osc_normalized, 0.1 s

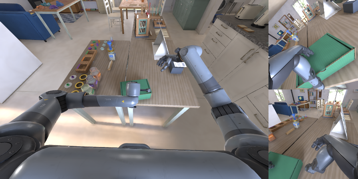R 669 -184 1032, -18 56 -81, 98 14 -13, 63, tips 17 7 123, 27 86 125, 6 86 124, -16 86 121. L 510 18 916, 2 -1 -100, -98 -19 -2, 96, tips 17 13 122, 29 -106 123, 6 -111 124, -18 -107 121. Base. Head 2 54. Camera 123 2 1482, 59 2 -81, 3 -100 0

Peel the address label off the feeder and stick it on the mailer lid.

[0.000, 0.000, 0.000, 0.000, 0.000, 0.000, -0.30, 0.000, 0.000, 0.000, 0.000, 0.000, 0.000, 0.000, 0.000, 0.000, 0.000, 0.000, 0.000, -0.001, 0.009, 0.055, 0.000, 0.000, 0.000, -1.00, -0.002, -0.007, 0.003, 0.000, 0.009, 0.006, 0.000, 0.000, 0.000, 0.000, 0.000, 0.000, 0.000, 0.000, 0.000, 0.000, 0.000]
